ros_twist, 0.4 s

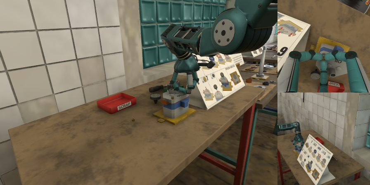R 517 -171 91, -1 0 -100, 6 100 0, 8, tips 0 -13 135, 10 6 136, -11 6 136. Base. Camera 70 353 346, 79 -51 -34, -56 -82 -8

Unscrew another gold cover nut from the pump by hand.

twist: {linear: {x: 0.001, y: 0.001, z: -0.001}, angular: {x: 0.01, y: -0.01, z: -1.99}}
gripper: {position: 0.012}
thumb: {thumb_x: 0.000, thumb_y: -0.003, thumb_z: 0.001}
index: {index_x: 0.003, index_y: 0.002, index_z: 0.000}
middle: {middle_x: -0.004, middle_y: 0.002, middle_z: -0.001}
cmd_vel: {linear: {x: 0.000, y: 0.000}, angular: {z: 0.000}}
